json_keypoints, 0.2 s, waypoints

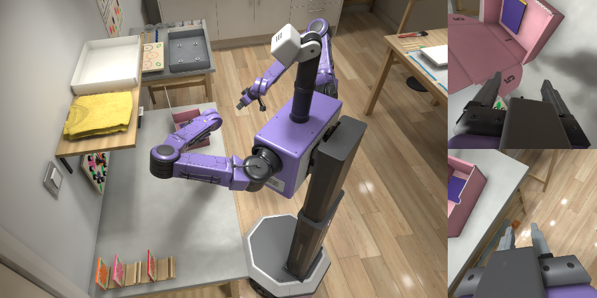R 480 -242 123, 57 -1 -82, -2 -100 0, 34. L 516 106 165, 65 3 -76, -74 25 -62, 79. Base. Camera -260 745 1150, 45 -50 -74, -78 -62 -6
{"right": {"points": [411.2, -240.2, 221.0, 480.7, -214.8, 122.8, 479.4, -268.4, 122.6]}, "left": {"points": [438.1, 101.7, 256.3, 479.2, 118.1, 134.2, 552.9, 93.0, 196.1]}, "base": [0.0, 0.0, 0.000]}

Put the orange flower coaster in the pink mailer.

{"right": {"points": [411.1, -239.7, 221.1, 480.7, -214.4, 122.9, 479.4, -268.0, 122.8]}, "left": {"points": [414.9, 158.9, 267.0, 446.9, 180.9, 149.5, 499.6, 178.2, 178.9]}, "base": [0.1, 0.0, 0.001]}
